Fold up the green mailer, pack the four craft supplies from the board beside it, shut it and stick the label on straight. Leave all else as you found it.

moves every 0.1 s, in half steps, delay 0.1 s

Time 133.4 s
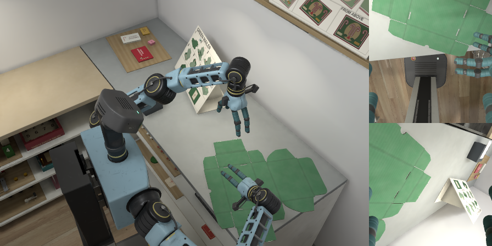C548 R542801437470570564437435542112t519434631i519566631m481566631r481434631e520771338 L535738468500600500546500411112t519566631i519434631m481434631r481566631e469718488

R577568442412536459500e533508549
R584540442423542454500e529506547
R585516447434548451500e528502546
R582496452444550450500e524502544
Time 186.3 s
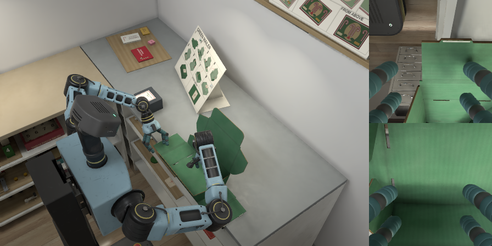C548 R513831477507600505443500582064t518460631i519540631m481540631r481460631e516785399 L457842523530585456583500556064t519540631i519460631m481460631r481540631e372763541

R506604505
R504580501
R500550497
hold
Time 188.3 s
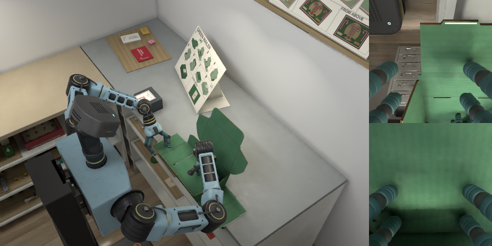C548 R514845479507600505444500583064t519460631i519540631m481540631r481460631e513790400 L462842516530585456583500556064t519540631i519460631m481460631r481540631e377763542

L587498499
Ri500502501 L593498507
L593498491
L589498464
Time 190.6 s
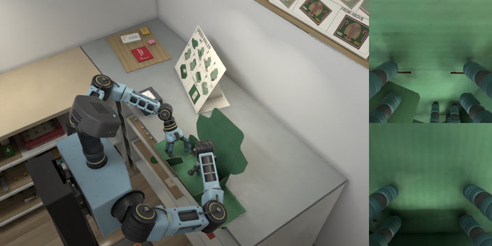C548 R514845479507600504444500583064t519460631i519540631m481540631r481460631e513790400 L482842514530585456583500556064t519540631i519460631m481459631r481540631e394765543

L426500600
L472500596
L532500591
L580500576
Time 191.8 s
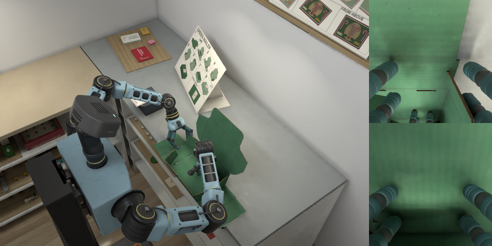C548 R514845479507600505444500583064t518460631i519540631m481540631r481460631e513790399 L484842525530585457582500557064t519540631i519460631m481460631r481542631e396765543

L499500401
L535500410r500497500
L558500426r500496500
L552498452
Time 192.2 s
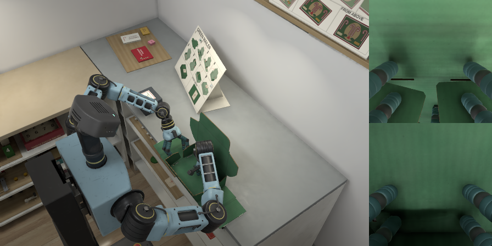C548 R514845479507600505444500583064t519460631i519539631m481540631r481460631e513790400 L484842510530585457583500556064t519540631i519460631m481460631r481541631e399765543

Ri500504501 L532498474e536500494
Lr500499500e515498497
hold
Rt500499500i500504500 Lr500501500
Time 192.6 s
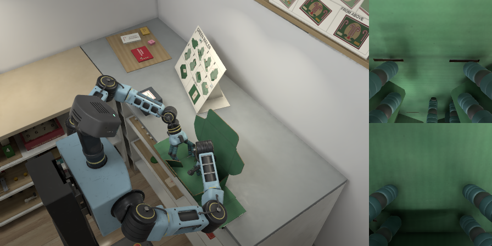C548 R514845479507600505444500583064t519460631i519540631m481540631r481460631e513789400 L489842505530585456583500556064t519540631i519460631m481460631r481538631e404765542

hold
Lr500502500
hold
Lr500503500
Lm500499500
Lr500503500
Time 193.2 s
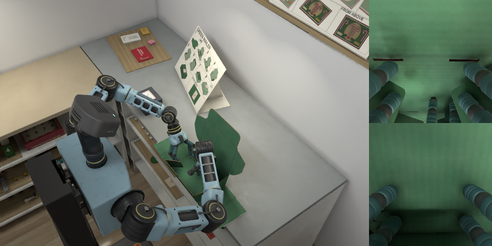C548 R514845479507600505444500583064t519460631i519540631m481540631r481460631e513790400 L489842505530585456583500556064t519540631i519460631m481460631r481538631e404765542

L497500500r500503500
L480500512r500503500
L456500528
L445500548
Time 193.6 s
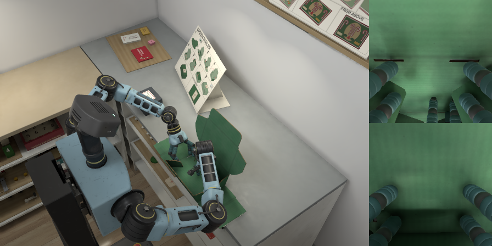C548 R514845479507600504444500583064t519460631i519540631m481540631r481460631e513790400 L488842507530585456583500556064t519540631i519460631m481460631r481540631e401765542

L445500564
L449500577
L451500584499498502500r500499500
L450494570484482513500
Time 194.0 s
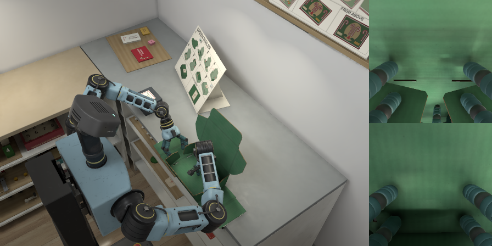C548 R514845479507600505444500583064t519460631i519540631m481540631r481460631e513790400 L479842518530585456583500556064t519540631i519460631m481460631r481541631e391765543

Rt500498501i500504501 L451486550468460526500
L453478532457444537500
L454476524453438542500
L451478522452436543500
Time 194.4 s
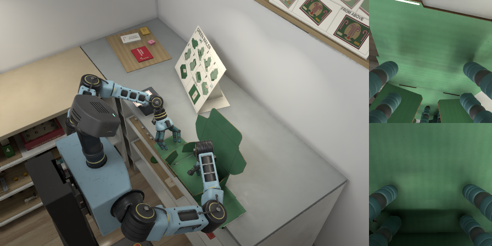C548 R514845479507600504444500583064t518460631i519539631m481540631r481460631e513789400 L470839526529581448567522571064t519540631i519460631m481460631r481540631e384764543

L449480521450436542500
Ri500505500 L445486520450436542500
L442492517450436542500
Rt501499500 L435498513450436542500
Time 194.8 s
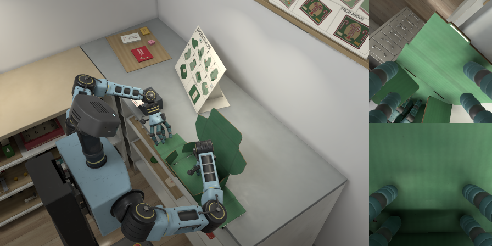C548 R514845479507600504444500583064t518460631i519539631m481540631r481460631e513789400 L461836530532571438528556578064t519540631i519460631m481460631r481540631e377764542

L431504511450436542500
L428508508451436540500
L431510508453438539500
Ri500505501 L449508505464454528500
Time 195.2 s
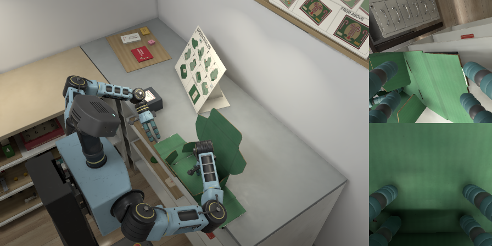C548 R514845479507600504444500583064t519460631i519540631m481540631r481460631e513789400 L450836532541561433484578561064t519540631i519460631m481460631r481540631e367764539

hold
L491502498
hold
hold
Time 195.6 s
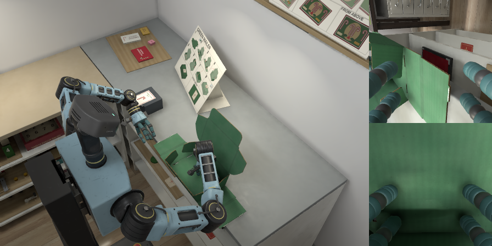C548 R514845479507600505444500583064t519460631i519540631m481540631r481460631e513790400 L445837533546557432468582547064t519540631i519460631m481460631r481540631e364763538

hold
L502512494t500495500i500504500m500505500r500495500
L505526491t500488500i500511500m500512500r500488500
Ri500506500 L507540488t500488500i500511500m500512500r500488500
Rt500498500 L509542486t500490500i500512500m500511500r500489500
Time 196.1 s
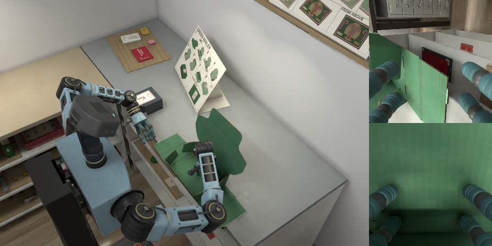C548 R514845479507600505444500583064t519460631i519540631m481540631r481460631e513790400 L445840532546557432468582547052t519533631i519465632m481466631r481534631e366765539

L513532477t500494499i500510498m500510498r500490498
L519520467t500497500i500505500m500504500r500496500
L526510459t500492498i500512497m500512497r500489497e512498505
L528500456t500500501i500500501m500500501r500501500
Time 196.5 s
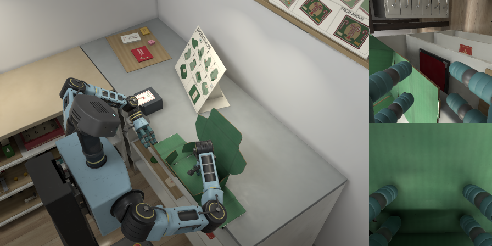C548 R514845479507600505444500583064t519460631i519540631m481540631r481460631e513790400 L448845528546557432468582547034t519525631i519475631m481475630r481525630e369766540

L524478468r500501501
L518454481i500495501m500495501
Ri500506501 L525436492496500499500r500502501
Rt500498501 L538426498493500496500
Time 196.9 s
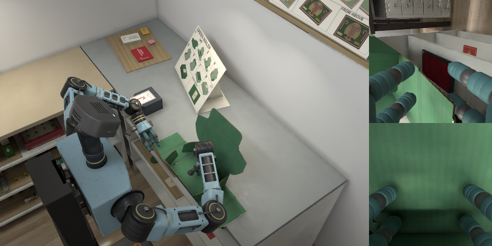C548 R514845479507600505444500583064t519460631i519540631m481540631r481460631e513790400 L452841523546557432468582547034t519525631i519476631m481476631r481525631e368764540

L554420500489500494500
L562416500486500491500
L563412487483500489500
L561412470480500486500
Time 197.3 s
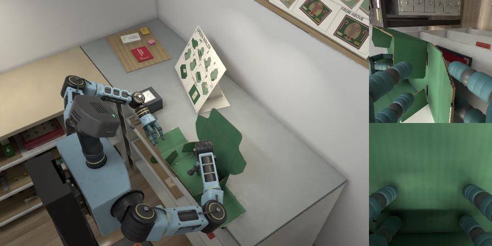C548 R514845479507600504444500583064t518460631i519540631m481540631r481460631e513790400 L460828523548551429471586542036t519526632i519475631m481475631r481527631e371763541

L555420449477500484500t500499499
L553430435476500482500
L554444422474500481500r500498500
L556458416476500482500
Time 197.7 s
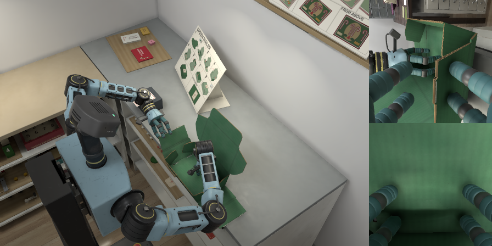C548 R514845479507600504444500583064t518460631i519540631m481540631r481460631e513790400 L470814515552538423479593531036t519526631i519474631m481474631r481526631e374763541

L553476419479500485500e541512507
L550494427483498489500
L542512436488498493500
L534528445492498494500
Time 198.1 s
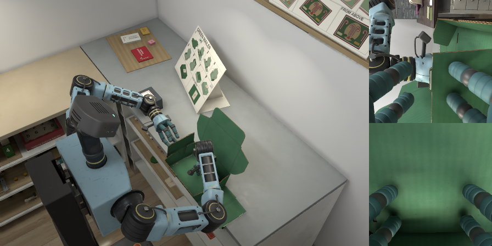C548 R514845479507600504444500583064t518460631i519540631m481540631r481460631e513790400 L479810502554524420486597520035t519526631i519474631m481474631r481525631e380766543

L523542462495500496500
Ri500507500 L512548479
L505538491
Lt500503501r500503500
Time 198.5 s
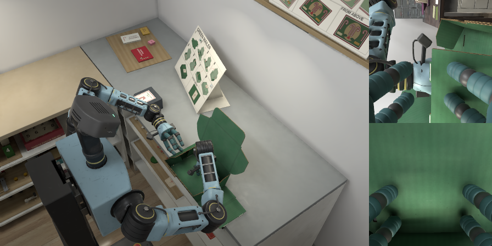C548 R514845479507600504444500583064t518460631i519540631m481540631r481460631e513790400 L482817496555520419489598517033t519523630i519474631m481474631r481522631e385770542

Rt501498500
Lt500505502r500505501
Lr500505501
Lt500506501r500506501
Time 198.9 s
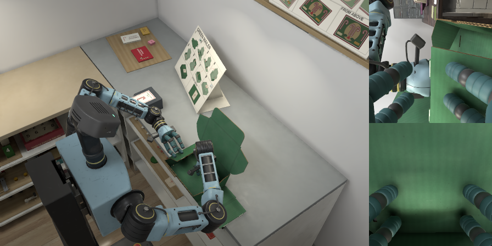C548 R514845479507600504444500583064t519460631i519540631m481540631r481460631e513790400 L483818496555520419488598517032t519523631i519474631m481474631r481523630e385770542

Lt499506501
L499502502r500506501
L487492523503500503500t500506501
L468478551506500505500t500506501r500506501
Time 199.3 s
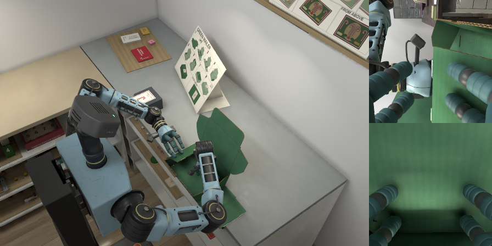C548 R514845479507600505444500583064t519460631i519540631m481540631r481460631e513790400 L482818496555520419488598517034t518524631i519474631m481474631r481524631e385770542

L451474576509500505500
L439478590511500506500
L434490596512500507500r500498500
L434502599514502509500r500497500
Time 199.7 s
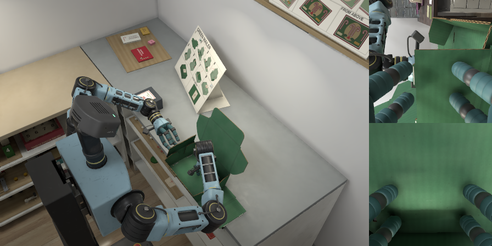C548 R514845479507600505444500583064t519460631i519540631m481540631r481460631e513790400 L474815509555526420485597521039t518530632i519474631m481474631r481529632e376765542

Rt500497500 L434516596512502507500t500498499
L435528594511502509500t500496499i500503499m500503500r500496499
L441544584509500508500t500492498i500509498m500509498r500491498
L453558570508500506500t500490497i500514496m500514496r500487496
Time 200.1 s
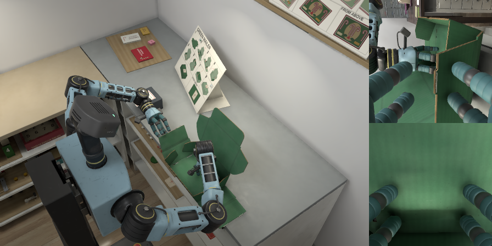C548 R514845479507600505444500583064t519460631i519540631m481540631r481460631e513790400 L463818525553534422481594528036t518527631i519475631m481475631r481526631e372765541

L471576541506500505500t500499500i500498500m500498500r500501500e529514506
L491586514
Rt500498501 L500570497
L502540494
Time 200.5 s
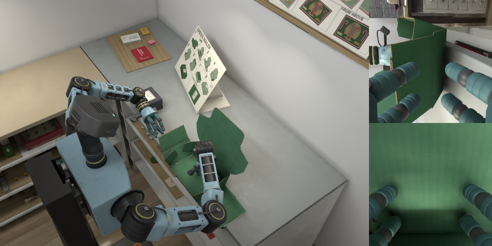C548 R514845479507600505444500583064t519460631i519540631m481540631r481460631e513790399 L459830532552537423479593530030t518524631i519478630m481478630r481523630e377768542

Li500498501m500498501
L500502497
hold
hold
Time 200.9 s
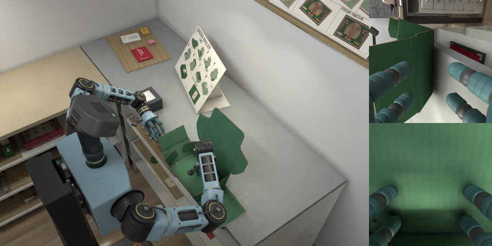C548 R514845479507600504444500583064t518460631i519540631m481540631r481460631e513790400 L459834531552537423479593531034t518525631i519475631m481475631r481525631e377768542

L518494476
L531490453
L542482436
L543476435
Rt500497500 L541468438
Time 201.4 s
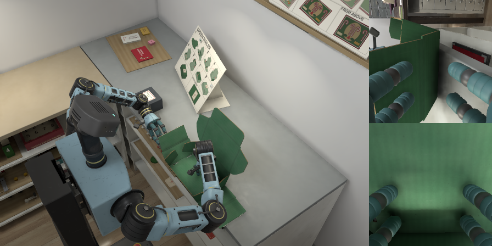C548 R514845479507600504444500583064t518460631i519540631m481540631r481460631e513789400 L464832524552538423479593531034t518525631i519475631m481475631r481525631e378768542

L540464439
L541466438503500500500
L541470438504500501500
L540478439509500505500m500499500
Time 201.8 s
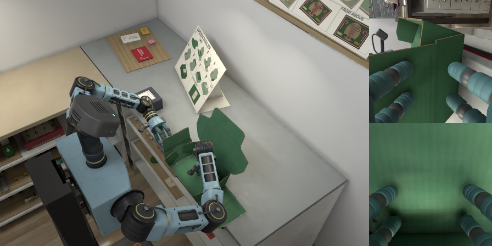C548 R514845479507600504444500583064t518460631i519540631m481540631r481460631e513790400 L471827514552538424478592532034t518525631i519475631m481475631r481525631e378766542

L537484445515500510500
L532492451523500516500
L527496460529500521500
L521498468538500526500e535454508
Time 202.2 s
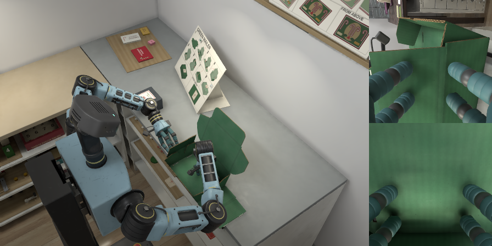C548 R514845479507600504444500583064t518460631i519540631m481540631r481460631e513790400 L477824505549549428473587540034t518525631i519475631m481475631r481525631e382763543

Rt501498501e500506497 L515498476543500530500m500499500e545442506
L511504483547500531500
L507512488544500528500
L505512494532500521500
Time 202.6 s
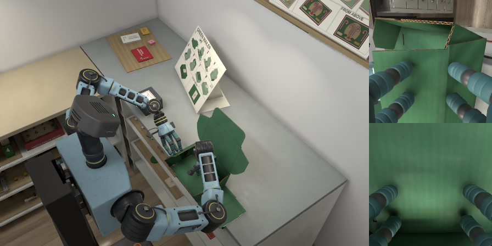C548 R514845479507600504444500583064t519460631i519540631m481540631r481460631e514790400 L479825502539572442460570559034t518525631i519475631m481474631r481525631e389754544

hold
hold
hold
Rt500497500i500506501 Li500502500m500501500
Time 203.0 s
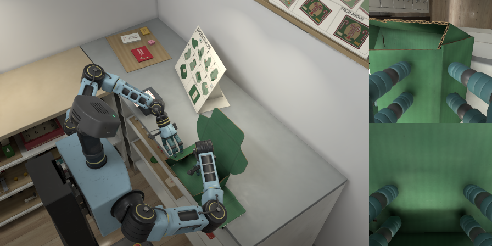C548 R514845479507600504444501583064t519460631i519540631m481540631r481460631e514789400 L479826502534580450455561566036t518525631i519473631m481474631r481525631e392751543

hold
Rt500511500i500490501m500488500r500512500 L499504502502500501500i500503499
Ri500489500 L496506505503500503500
Rm500488500r500512500 L496508507505500504500
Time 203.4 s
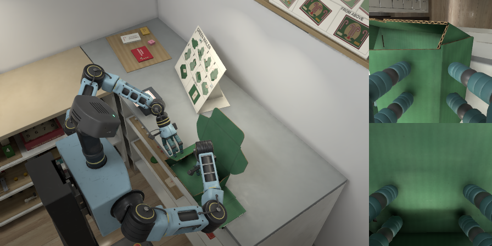C548 R514845478507600504444500583063t519461631i519540632m481533631r481467631e514790400 L479826502534580450455560566035t518525631i519474631m481473631r481525631e392751543

Rt500511500m500495500r500505500 L495508509505500504500i500502500m500502500
R500496497i500488500m500497500r500503500 L495508509505500504500i500500501m500503500
R500462497t500506499i500492499m500492498r500508498 Lm500504500
R500428497t500516496i500475494m500475492r500525492
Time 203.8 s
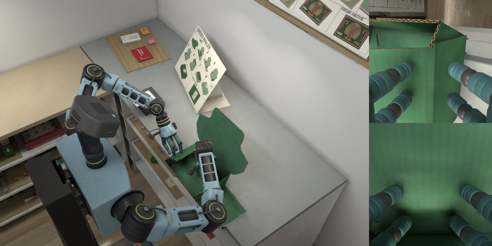C548 R514844478507600504444500583046t518470631i519532631m481527631r481473631e514789400 L478827504533582452454558567034t518525631i519475631m481473631r481525631e392751543

R501398496t500524492i500464486m500464484r500536484
R503394484499500504500t500520494i500472490m500475490r500525490
R506412474498500506500t500493502i500510503m500518505r500483505 Lm500502500
R506446477t500484505i500522508
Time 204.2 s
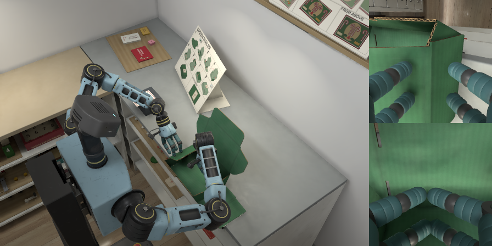C548 R515827477506600504444500583001t518488626i519505623m481507625r481493625e517784399 L478827504532582452454558568035t518525631i519474631m481476631r481525631e392751543

R504476485497500503500t500485505 Lm500501500
hold
hold
L500498497500500500500i500500499
